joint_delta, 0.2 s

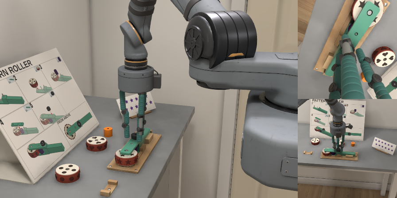R joints -7 56 51 101 -8 32 142, 467 -272 63, 0 0 -100, 33 94 0, 37. Torso joints 820. Camera 150 730 519, 25 -91 -32, -96 -27 1

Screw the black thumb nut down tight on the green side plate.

R500500500500500500501507
